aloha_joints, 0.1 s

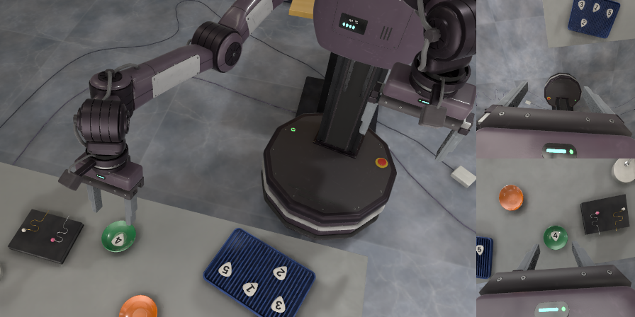R joints 73 9 8 34 -42 -91 25, 760 -293 92, 31 3 -95, 9 -100 0, 64. L joints 152 8 -140 76 -81 66 134, 513 141 285, 0 0 -100, 0 -100 0, 110. Torso joints 549. Camera 981 84 788, -52 -26 -82, -45 89 0
[2.652, 0.143, -2.435, 1.332, -1.415, 1.150, 2.345, 1.00, 1.283, 0.158, 0.148, 0.598, -0.731, -1.580, 0.435, 0.58, 0.549]

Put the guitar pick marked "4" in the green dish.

[2.651, 0.142, -2.435, 1.330, -1.415, 1.150, 2.345, 1.00, 1.288, 0.153, 0.170, 0.612, -0.746, -1.613, 0.441, 0.64, 0.549]
